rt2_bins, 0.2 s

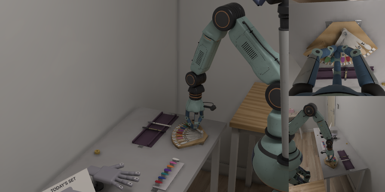R 390 -113 834, -1 1 -100, 50 87 0, 1, tips 0 -9 147, 7 5 147, -6 5 147. Base. Camera -230 1511 1753, 44 -80 -40, -88 -47 -3

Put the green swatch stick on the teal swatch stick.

0 128 128 126 128 128 128 255 128 128 128 128 128 128 128 128 128 128 128 128
